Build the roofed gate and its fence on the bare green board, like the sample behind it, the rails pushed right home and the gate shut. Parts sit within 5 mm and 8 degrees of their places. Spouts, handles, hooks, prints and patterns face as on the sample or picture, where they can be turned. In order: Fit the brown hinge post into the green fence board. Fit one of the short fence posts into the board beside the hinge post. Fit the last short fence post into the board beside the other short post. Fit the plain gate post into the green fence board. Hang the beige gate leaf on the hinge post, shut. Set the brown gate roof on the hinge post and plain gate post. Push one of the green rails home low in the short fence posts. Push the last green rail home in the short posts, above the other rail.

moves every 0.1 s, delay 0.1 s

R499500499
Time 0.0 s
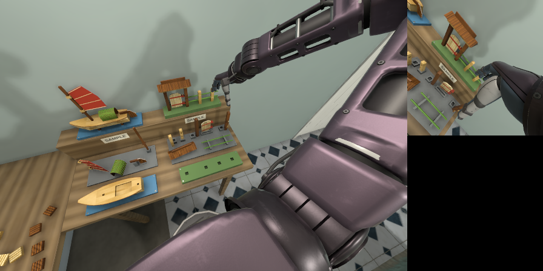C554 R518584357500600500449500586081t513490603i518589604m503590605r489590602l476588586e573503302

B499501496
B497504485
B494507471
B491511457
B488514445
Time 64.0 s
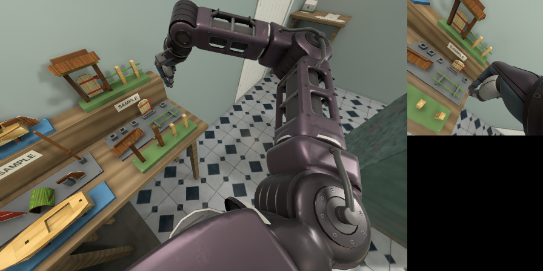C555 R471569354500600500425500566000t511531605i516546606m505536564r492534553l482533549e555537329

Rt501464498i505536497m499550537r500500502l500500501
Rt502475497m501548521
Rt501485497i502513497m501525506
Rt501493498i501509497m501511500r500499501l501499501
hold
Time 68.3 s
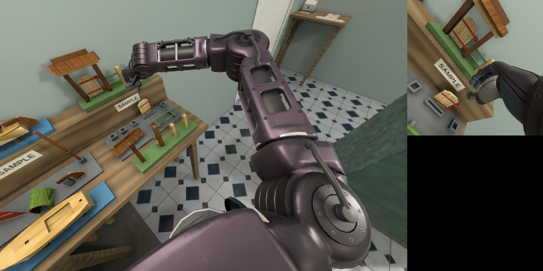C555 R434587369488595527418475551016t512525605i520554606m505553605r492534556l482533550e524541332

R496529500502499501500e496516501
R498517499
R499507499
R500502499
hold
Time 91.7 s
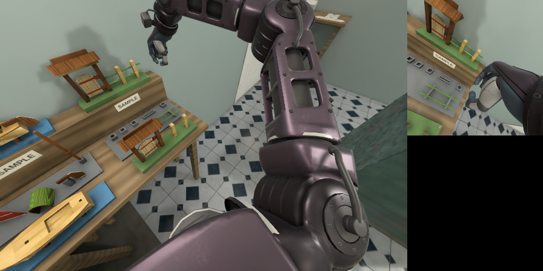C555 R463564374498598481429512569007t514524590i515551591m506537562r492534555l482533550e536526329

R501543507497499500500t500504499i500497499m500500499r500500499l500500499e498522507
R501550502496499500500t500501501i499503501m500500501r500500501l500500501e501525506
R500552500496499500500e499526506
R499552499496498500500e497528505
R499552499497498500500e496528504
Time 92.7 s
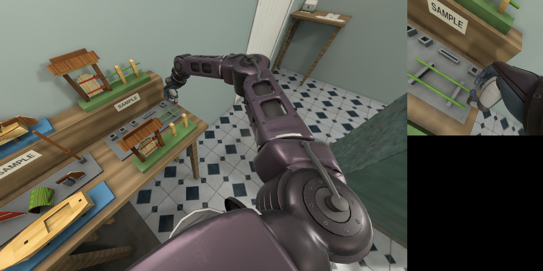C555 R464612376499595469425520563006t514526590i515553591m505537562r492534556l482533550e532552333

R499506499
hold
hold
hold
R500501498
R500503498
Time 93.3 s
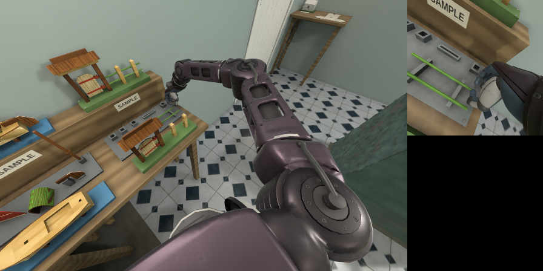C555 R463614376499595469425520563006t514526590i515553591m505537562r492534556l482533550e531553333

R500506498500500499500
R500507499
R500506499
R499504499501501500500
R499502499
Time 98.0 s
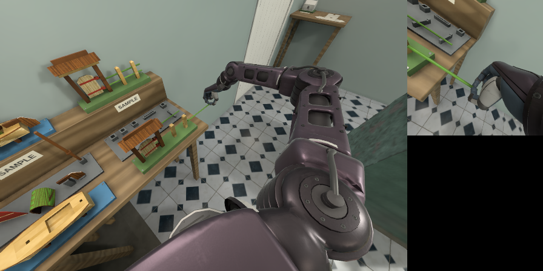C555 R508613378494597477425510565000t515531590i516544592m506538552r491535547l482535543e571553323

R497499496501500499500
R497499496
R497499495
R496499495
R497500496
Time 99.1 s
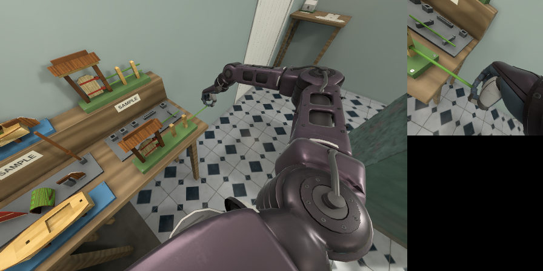C555 R506613375495597478425511565000t514531590i516544592m506538552r491535547l482535543e571553323

R486498484e501495500
R482499479e500497500
R481500477e499497499
R482499479
R485499482
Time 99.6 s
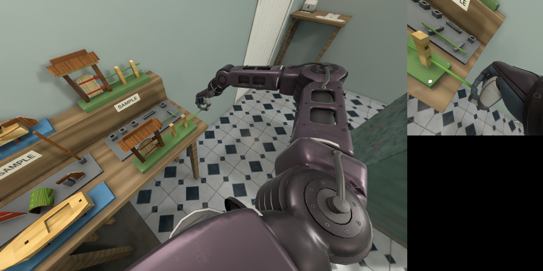C555 R498612366496598479425511565000t514531590i516544592m506538552r491535547l482535543e571550323

R486499484
R486500484
R484500481
R482500479
R482500479
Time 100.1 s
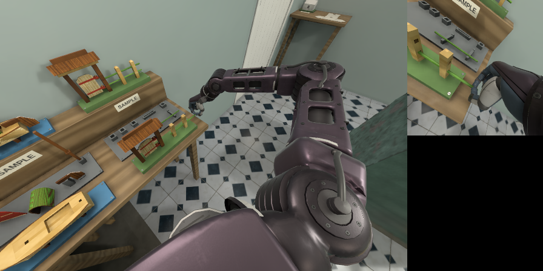C555 R490612357496598479425510565000t514531590i516544592m506538552r491535547l482535543e569550324

R484500481
R489500487
R494501492
hold
hold
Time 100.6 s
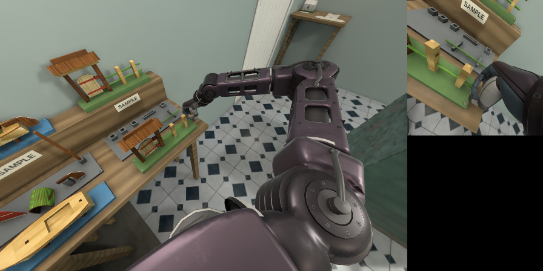C555 R486612352495598479424510565000t514531590i516544592m506538552r491535547l482535543e567550325

hold
R499500498
R498500497
R497500496500500500500
R496500496
R496500496
R497500496
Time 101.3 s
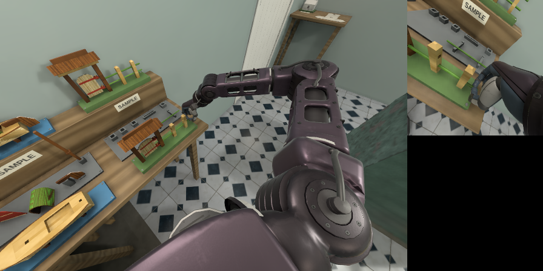C555 R485612351495598479425510565000t514531590i516544592m506538552r491535547l482535543e566550326

Re499496500
hold
R499500499
hold
Rt501509496i502491494r500501500
Rt501503499i501497498
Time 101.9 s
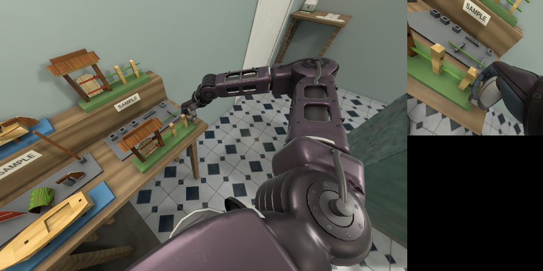C555 R485612351495598479424510565000t514531590i516544592m506538552r491535547l482535543e566548326

R500500500t500499500i500501500r500499500
Rt500497500i500503500r500499500
R501500500t500495500i499505500
R501497501t500493500i499509500m500499504r500500503l500499503
R500494503500500501500t500496500i499507500m500498506r500499503
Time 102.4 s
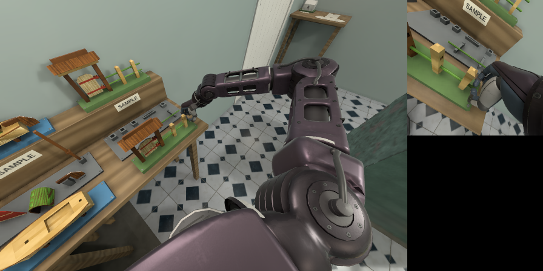C555 R485612351496598479424511565003t514527590i516548592m506538553r491535547l482535543e567548326

R494492510500500502500t500500501i499503500m500499507r500499506l501498505
R488492518501500503500t500502500m499500505l500499502
R478497527502500504500m499500504r500500502l500500501
R472502533502500505500m500500502r500500502l500500501
R471507532502500506500
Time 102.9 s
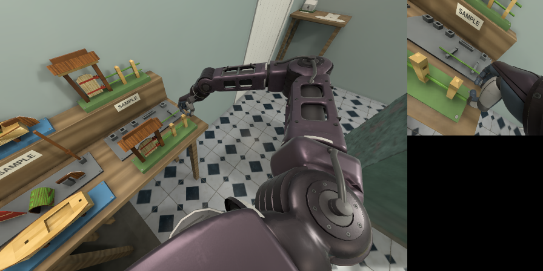C554 R479609360491598480424506565006t514526590i515553592m505536561r492534553l482533547e558549329

R476509526502500505500r500500502
R485509516502501503500m500500501l500500501
R493507507r500500501l500500501
R498504501501500501500l501500501
Rl501500501
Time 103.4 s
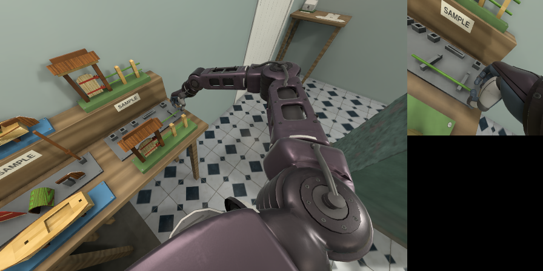C555 R470614370485597482424500565005t514527590i515553592m505536562r492534555l482533549e551554331

hold
Rl500500501
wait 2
R499501499
R499503499
R499506498
R499508498e497500501
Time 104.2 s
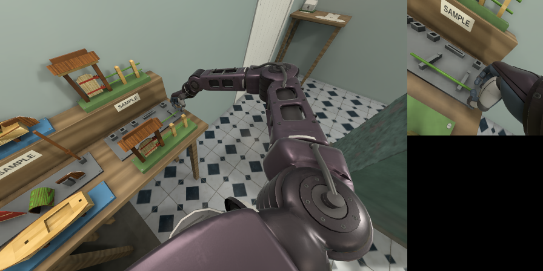C555 R470615370485597482424500565005t514527590i515553592m505536562r492534555l482533550e550555331

R499508498e498499500
R500505499501501500500e500501500
R500502499
hold
hold
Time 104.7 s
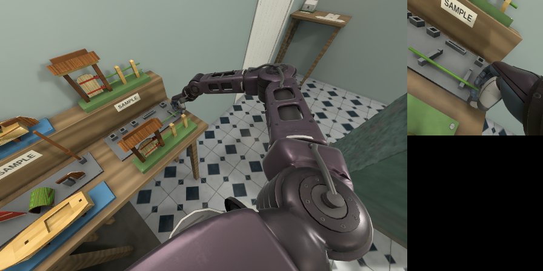C555 R470618370484597483424499565005t514527590i515553592m505536562r492534555l482533550e550555332

Rt501504500i501495500
hold
Rt500504500i500495500
Rt500498500i501495500
Ri501495500
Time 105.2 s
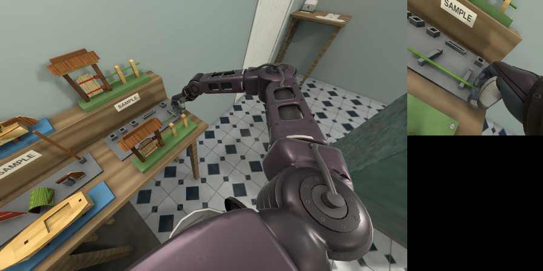C555 R470618370484597483424499565000t515529590i515547592m505536562r492534555l482533550e550555332

Rt500499500i500499500
Rt501506498i501495497m500500499r500500499l500500499
Rt501512495i501491494m500500497r500500497l500500498
Rt501515493i502488492l501500498
Rm500500497l501500498
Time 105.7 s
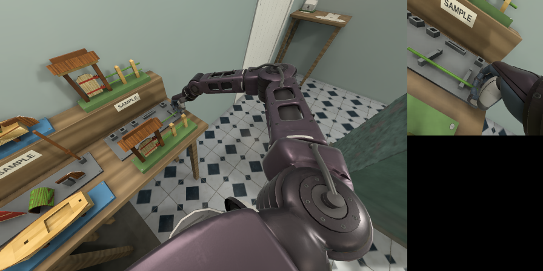C555 R470618370484597483424499565000t514531590i518543591m505536560r492534553l482533548e550555331

Rm500500497r500500498l501501498
Ri502488492r500500498
Rt503512493m500500497r500500498l500500498
R500499499r500500498l500500498
R500496499
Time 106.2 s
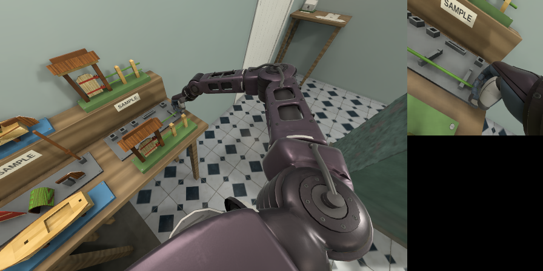C555 R470618370484597483424499565000t514531590i516544592m506536556r492534550l482534545e550555332

R502493500m500500498r500500498l500500498
R510489502
R520485505
R533484509m500501499r500501499l500501499
R544486512
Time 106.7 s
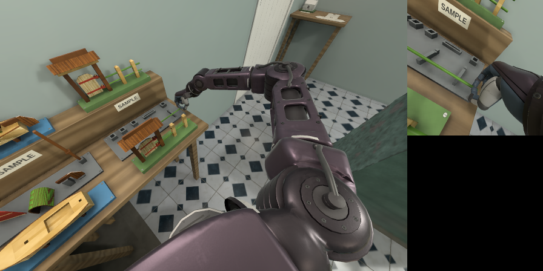C555 R478612373484597483424499565000t515531590i516544592m506537554r492534548l482534543e557553330

R550487513
R550488514
R549488513m500501499r500501499l500501500e525496489
R545490510
R534491504
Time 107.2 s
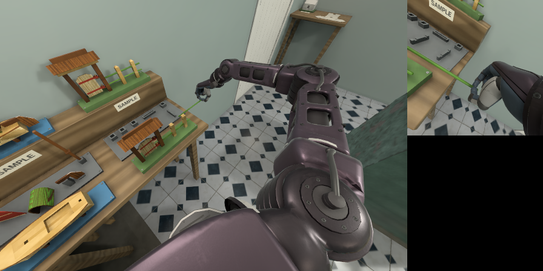C555 R503606380484597483424499565000t515531590i516544592m506538553r492535547l482535543e571552323

R520495497
R507497493
R500498492
R498499494
hold
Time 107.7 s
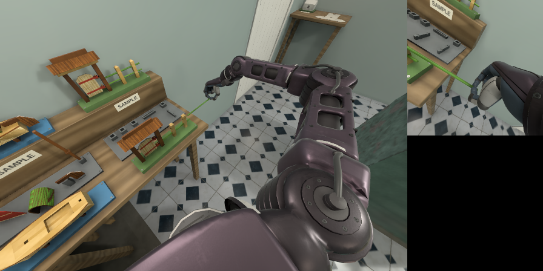C555 R508605378484597483424499565000t515531590i516544592m506538552r492535547l482535543e575552321

R499500498
hold
hold
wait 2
R499499498501501499500
R498499498502502498500
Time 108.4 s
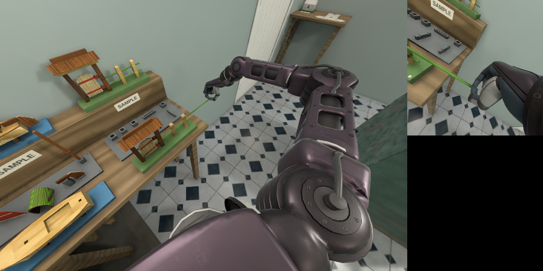C555 R508605377484597483424499566000t515531590i516544592m506538552r492535547l482535543e576552320

R497499497
R496500496
R497500496
R497499495
R496499495
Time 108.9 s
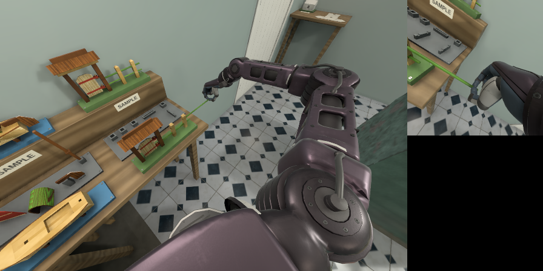C555 R507605376486598485426500567000t515531590i516544592m506538552r492535547l482535543e576551320

R496499496
hold
hold
hold
R499499497
R497499495
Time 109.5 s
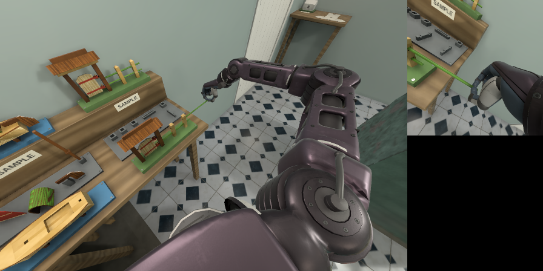C555 R506605375486598485426500567000t515531590i516544592m506538552r492535547l482535543e576551320

R492499491501500499500
R487499486
R483499481
R482499478
R483499480
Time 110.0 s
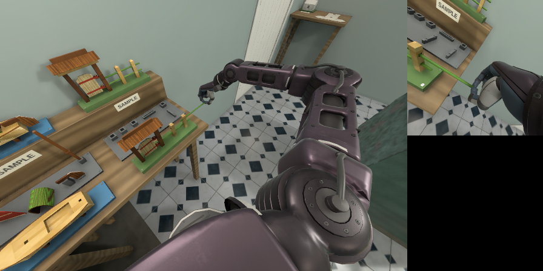C555 R501605369487598486426500567000t515531590i516544592m506538552r492535547l482535543e576551320

R486500484
R488500486
R487500485
R484499481
R482499479e495497503
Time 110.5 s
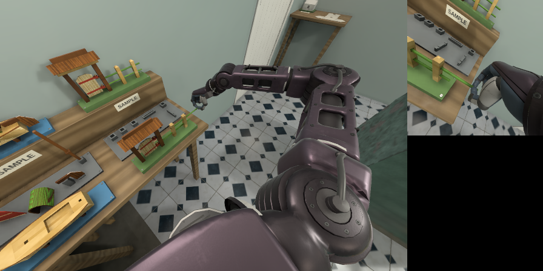C555 R493605361487598486426500567000t515531590i516544592m506538552r492535547l482535543e575550321

R483500480e493496504
R485500483
R491500489
R495499494
hold
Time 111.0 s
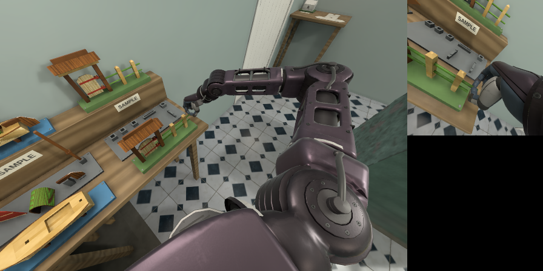C555 R487605353487598485426500567000t515531590i516544592m506538552r492535547l482535543e572550323

hold
hold
R499500498
R498500497
R497499496
R496499496
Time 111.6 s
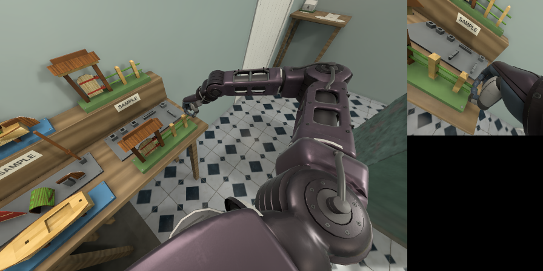C555 R486605352486598485426500567000t515531590i516544592m506538552r492535547l482535543e572550323

R496500496
R497500497
hold
hold
hold
Rt501506497i501494496
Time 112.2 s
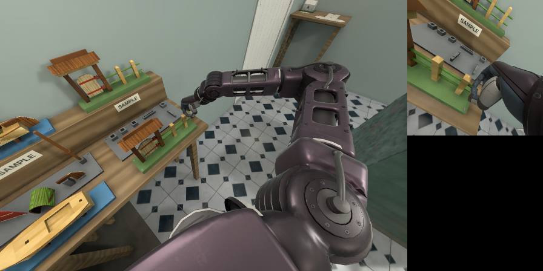C555 R485605351486598485426500567000t515531590i516544592m506538552r492535547l482535543e571550323

Rt500500499i500499500
R500500499t500498500i500502500
Rt500496500i499504500
R500500499t500493501i499509499m500499502r500500501l500500501
Ri499508500m500499506r500499505l501498504
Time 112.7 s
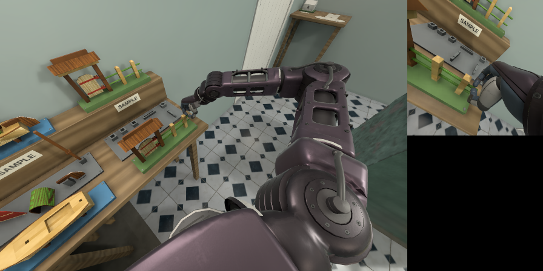C555 R485605351486598485426500567004t514527590i515548592m506538553r492535547l482535543e571550323

Rt500499500m500498506r500499504l500499503
Ri500501500m500499506l500498504
Rt500502500m500500504r500500502l500499503
R500499500m500501503
R500498500t499488501i498512500
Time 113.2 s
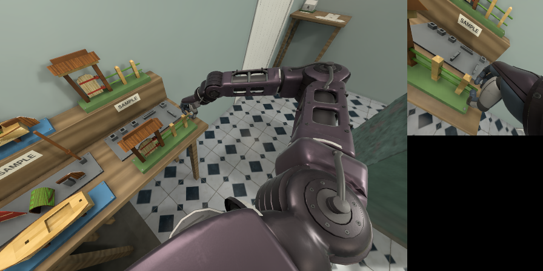C555 R485605351486598485425500567006t514526590i515553591m506537561r492534552l482533549e572550323

R501496500t499489500i498513500r500500502l500500501
R503491501t499490500
R507484503
R512479505r500500502l501500501
R517476505
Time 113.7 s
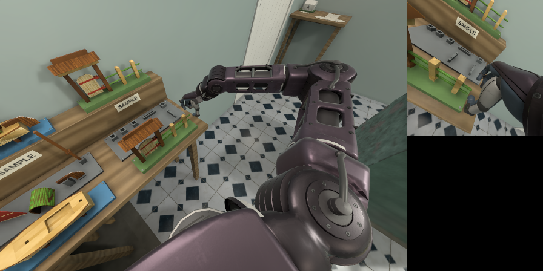C555 R488599352486598485426500567025t513514591i513566592m506537562r492534555l482533550e574548321

R519476505
R519477505
R515481504
R510487503
R505493501
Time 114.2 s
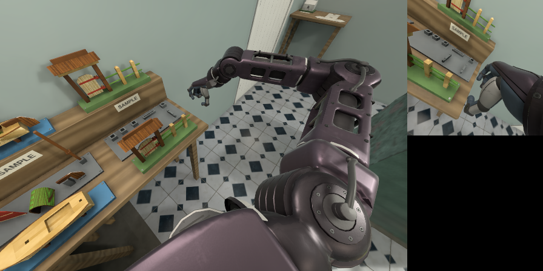C554 R497589355486598486426499567025t513514591i513566591m506537562r492534556l482533550e580546317

hold
R500499499500500500500
hold
hold
hold
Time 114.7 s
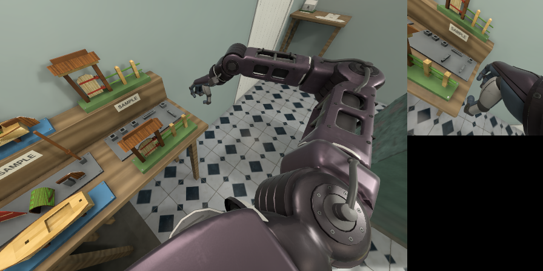C554 R497588355486598485426499567025t513514591i513566591m506537562r492534556l482533550e581546317

hold
hold
hold
hold
hold
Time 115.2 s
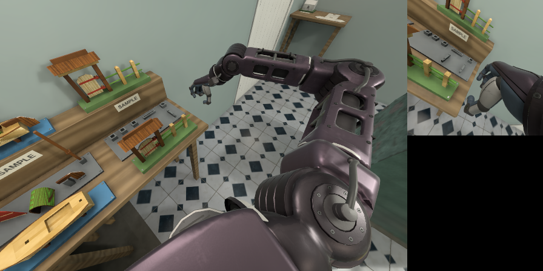C554 R497589355486598485426500567025t513514591i513566591m506537562r492534556l482533550e581546317

done
